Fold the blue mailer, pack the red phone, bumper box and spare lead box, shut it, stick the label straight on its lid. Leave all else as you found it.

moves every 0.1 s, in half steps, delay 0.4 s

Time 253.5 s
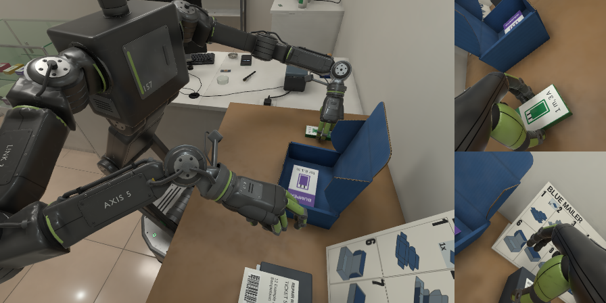C546 R519607305529595489594469483073t515503625i524591626m506590625r490540566l478539559e412574281 L584647416500600500531501595047t515485624i523422625m507422625r490458557l478458551e531587473

L476424501500494500500
L453428491500480500500
L437440480500468500500
L429446473499464502500
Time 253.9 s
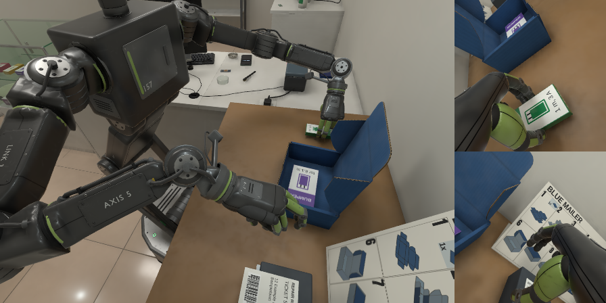C546 R519607305529595489594469483073t515503625i524591626m506590625r490540566l478539559e412574281 L584643416500600500531500595047t515485624i523422625m507422625r490458556l478458551e531585475

L431448467499462502500e484476547
L434452462499462502500e491474532
L436456458499464502500
L439464455500464500500
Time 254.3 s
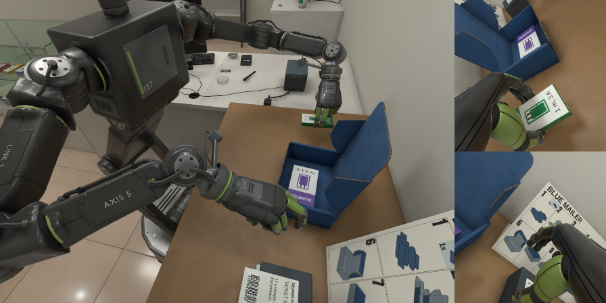C546 R519607305529595489594469483073t515503625i524591626m506590625r490540566l478539559e412574281 L575629414500600500517500598047t515485624i523422625m507422625r490458556l478458551e528581488

L444468451500464500500
L450474448499464502500
L454478446499462502500
L458482444500462500500
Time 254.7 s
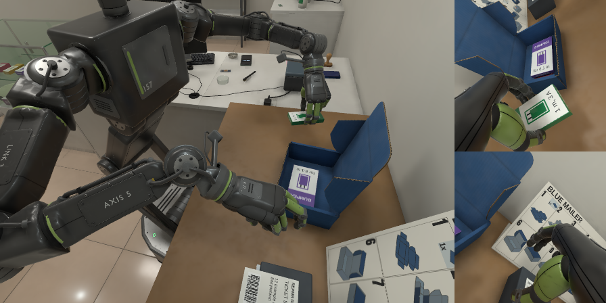C546 R518608305529595489594470483073t515503625i524591626m506590625r490540566l478539559e412574281 L561619406500600499490501599047t515485624i523422625m507422625r490458556l478458551e525576496

L462484442500462500500
L466488442500464500500
L471494443500464500500
L478496442500464500500
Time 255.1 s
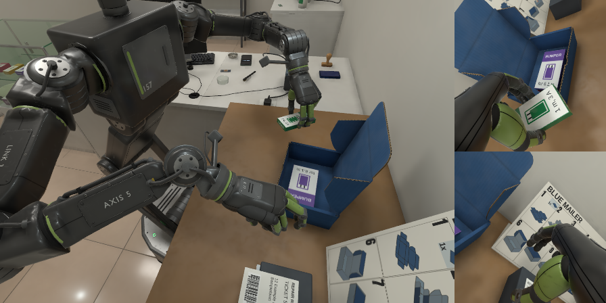C546 R518607305529595489594469483073t515503625i524591626m506590625r490540566l478539559e412574281 L550613395500600499463501593047t515485624i523422625m507422625r490458556l478458551e528576491

L483500441500462500500
L491504444500462500500
L499506447500464500500
L505508448500464500500
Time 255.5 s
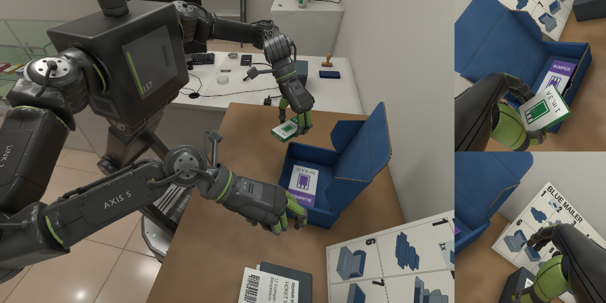C546 R519608305529595489594469483073t515503625i524591626m506590625r490540566l478539559e412574281 L543611382500600499439501579047t515485624i523422625m507422625r490458556l478458551e533580476

L510508452501464498500
L516512453499464497500
L517510463499470497500e492498442
L509504482500484500500
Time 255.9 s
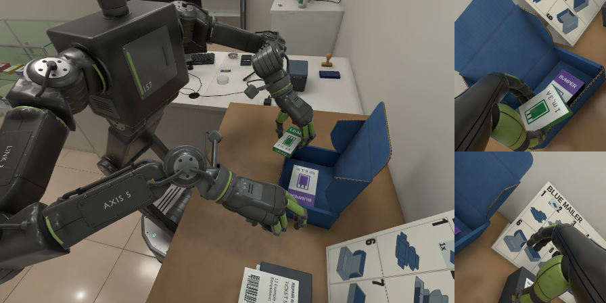C546 R518608305529595489594469483073t515503625i524591626m506590625r490540566l478539559e412574281 L541612369499600499419500559047t515485624i523422625m507422625r490458556l478458551e535583457

hold
hold
hold
hold
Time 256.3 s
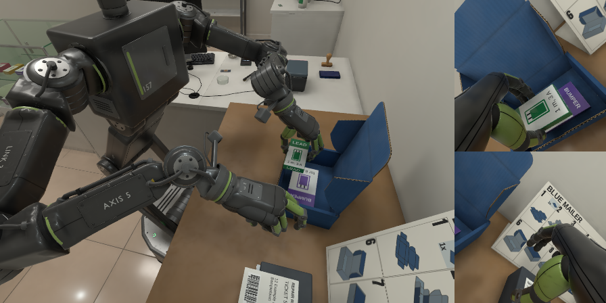C546 R518608305529595489594469483073t515503625i524591626m506590625r490540566l478539559e412574281 L544615358500600500407500536047t515485624i523422625m507422625r490458556l478458551e533584442

L499500502
hold
L499498504
hold
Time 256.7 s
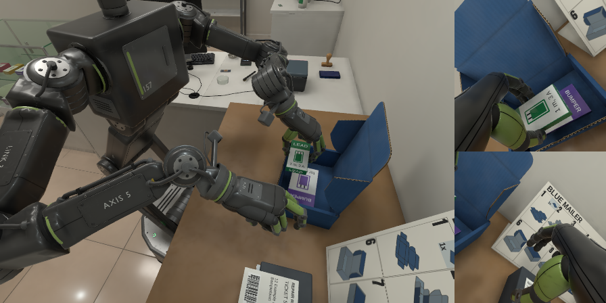C546 R518607305529595489594469483073t515503625i524591626m506590625r490540566l478539559e412574281 L545615358500600499406500534047t515485624i523422625m507422625r490458556l478458551e533584441

hold
hold
L520522494
L540548486
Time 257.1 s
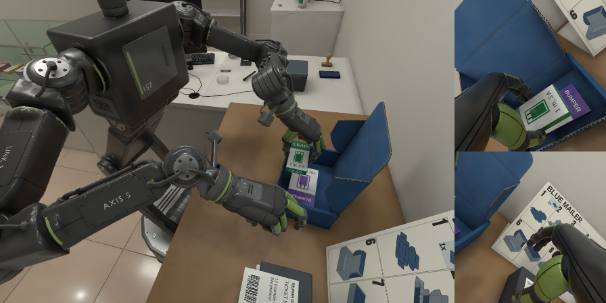C546 R518608305529595489594469483073t515503625i524591626m506590625r490540566l478539559e412574281 L545615358500600500406500534047t515485624i523422625m507422625r490458556l478458551e533584441

L537564488
L523568494
L510568499
L502560501e489522502
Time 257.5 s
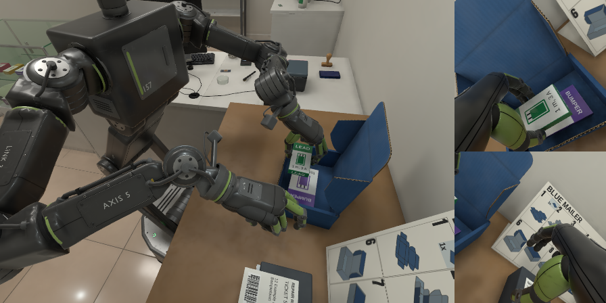C546 R518607305529595489594469483073t515503625i524591626m506590625r490540566l478539559e412574281 L548619357500600500406500535047t515485624i523422625m507422625r490458556l478458551e533584441

L499542502
L498522503
L498514503
L499510502t503469492i499515497m499516495
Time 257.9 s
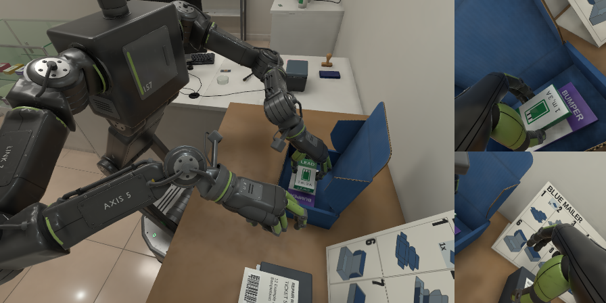C546 R518608305529595489594469483073t515503625i524591626m506590625r490540566l478539559e412574281 L553634355500600500406500535047t515485624i523422625m507422625r490458556l478458551e530590441

L499506502t501489499i500505500m500506499
Lt500501500i500499500m500499500
Lt500503500i500497500m500497500
Lt500504500i500495500m500495500
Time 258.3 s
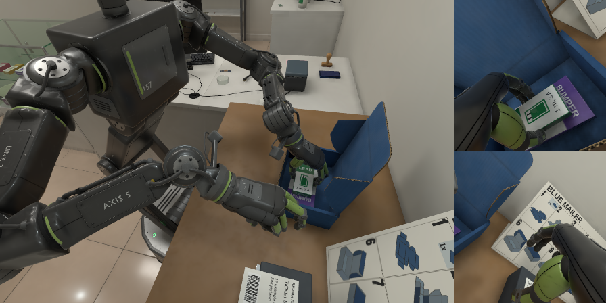C546 R518608305529595489594469483073t515503625i524591626m506590625r490540566l478539559e412574281 L553640355500600500406500534047t515485624i523422625m507422625r490458556l478458551e529593441

Lt500510499i500489499m500489499r500500503l501502502
Lt500507500i500493500m500493500r500501504l500501503
Lt500503500i500498500m500498500r500502507l500502506
Lt500499500i500502500r500500504
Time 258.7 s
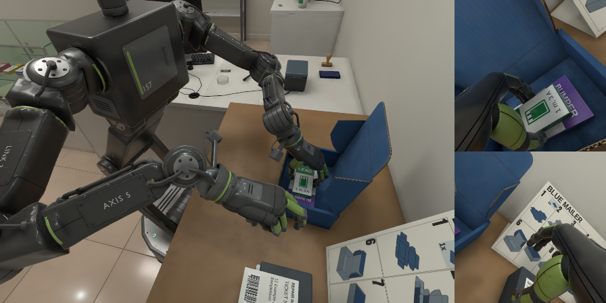C546 R518608305529595489594469483073t515503625i524591626m506590625r490540566l478539559e412574281 L553640355500600500406500535054t515488625i524419626m507419626r490458556l478458551e529593441

Lt500498500r500499503l500500503
Lr500500502l501500502
hold
hold
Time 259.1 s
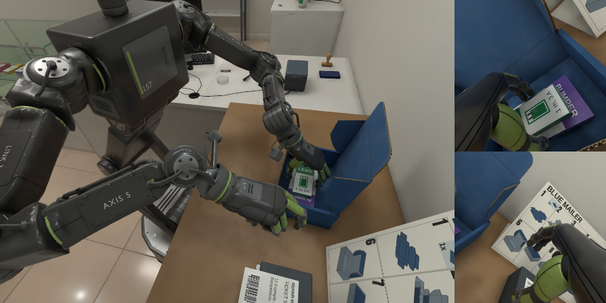C546 R518608305529595489594469483073t515503625i524591626m506590625r490540566l478539559e412574281 L553640355500600500406500534069t515496624i524411625m507412625r490459561l478460555e529593441

L501478503r500501501l500500501
L499454502
L499426502r500501501
L491410506r500500501e518460495
L466412516e516464501
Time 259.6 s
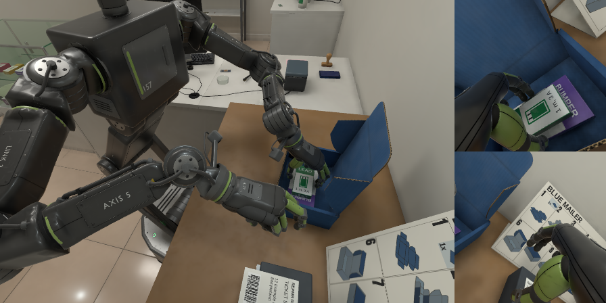C546 R518608305529595489594469483073t515503625i524591626m506590625r490540566l478539559e412574281 L552640355500600500406500534065t515494624i524413625m507413625r490459565l479461559e529593441

L443430529498500499500t500499500i500501500m500501500e511480512
L455454547486502496500
L480474563474502492500
L492486571471502490500t500499500m500501500
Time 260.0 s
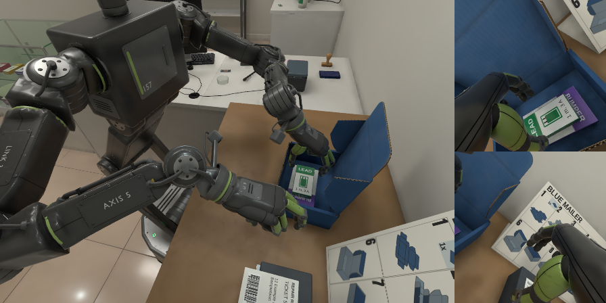C546 R518608305529595489594469483073t515503625i524591626m506590625r490540566l478539559e412574281 L551624355500600499406501534065t515494624i524413625m507413625r490460566l478461560e531588441

L494488570468502491500
L501492565467504492500
L507496559468506494500
L512498558469508492500
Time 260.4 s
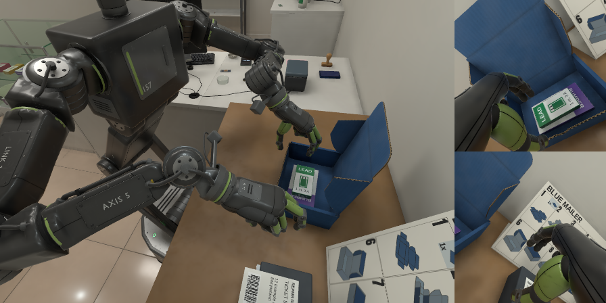C546 R518608305529595489594469483073t515503625i524591626m506590625r490540566l478539559e412574281 L543615366505599486407510535064t515493624i524414625m507414625r490460566l478461560e533587452

L515500558468508491500
L514500559467506492500e452478610
L510500554470506495500
L504500534481506497500
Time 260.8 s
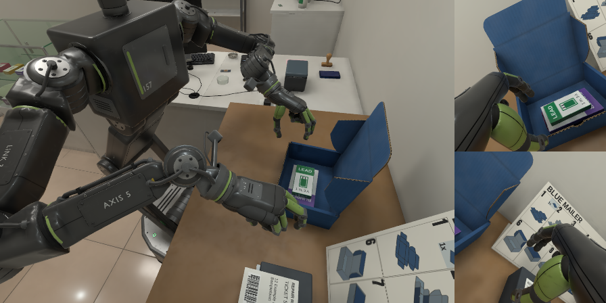C546 R518607305529595489594469483073t515503625i524591626m506590625r490540566l478539559e412574281 L544613378511592463409524534063t515493624i524414625m507414625r490460566l478461560e528590477

hold
hold
hold
hold
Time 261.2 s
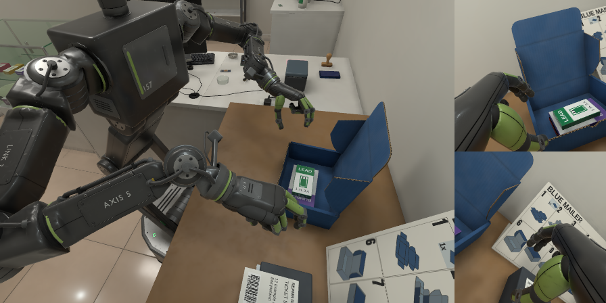C546 R518607305529595489594469483073t515503625i524591626m506590625r490540566l478539559e412574281 L547613390513581443413536532063t515493624i524414625m507414625r490460566l478461560e518586500

hold
hold
hold
L497498501
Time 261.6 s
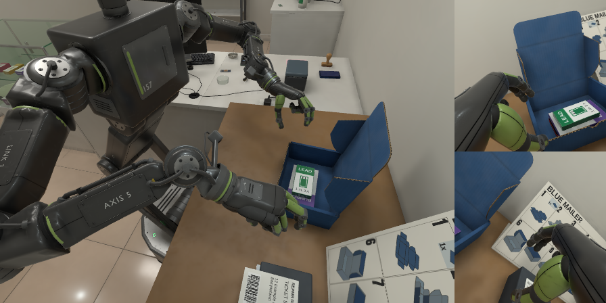C546 R519608305529595489594469483073t515503625i524591626m506590625r490540566l478539559e412574281 L547613389513580441413537532063t515493624i524414625m507414625r490460566l478461560e517585502

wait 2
Li500499500
Lt500504500i499494501m499497500r500501505l501501501
Lt500511500i498490501m499490500r499499525l502503513
Lt500517499i498485499m498484500r498473550l499491538
Lt500515499i498487498m498484500r498441547l493458546
Lm499489499r499442526l491438527
Lt500503499r500467506l495448503
Lm500498500r500486498
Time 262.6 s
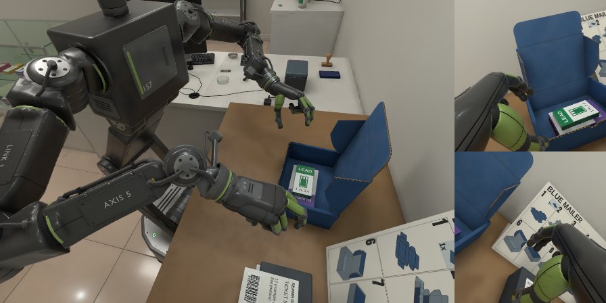C546 R518607305529595489594469483073t515503625i524591626m506590625r490540566l478539559e412574281 L547613390513580441413537532073t515497625i523407626m506410626r490462576l479463564e517585502

Lr500491498l500490496
Ll500496498
hold
hold
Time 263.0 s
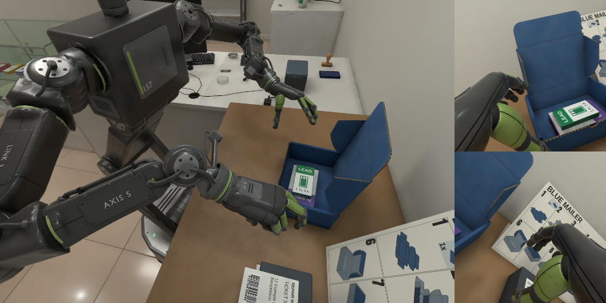C546 R518607305529595489594469483073t515503625i524591626m506590625r490540566l478539559e412574281 L547613389513580441413537532096t515512623i521394624m504394625r488402623l472405607e517585502

hold
Rt500498500i500502500m500501500r500500501
Rt500494500i499507500m499505500r500497512l501498505
Rt500489499i498509500m499511500r498511540l501500525
Rt500488498i497508499m498513500r496540553l497524546
Ri498508499m498510500r496566538l492559538
